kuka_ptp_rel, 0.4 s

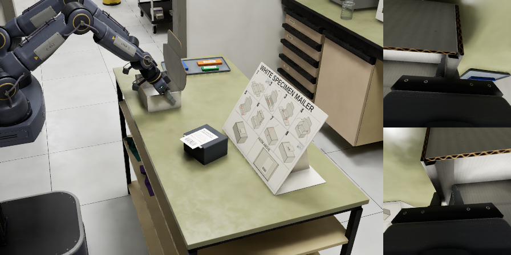R joints -22 66 -19 72 -27 17 36, 691 -79 864, 53 1 -85, -1 100 1, 24. L joints -19 66 -25 75 -10 14 19, 683 133 843, 51 1 -86, -2 100 1, 9. Torso joints 548. Base. Camera 287 -1653 1740, 25 81 -53, 95 -30 0

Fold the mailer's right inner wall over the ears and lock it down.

R: PTP_REL {A1 0.91, A2 -1.00, A3 0.61, A4 0.26, A5 -0.10, A6 0.48, A7 -1.08}
R: GRIP(11.7)
L: GRIP(0.0)
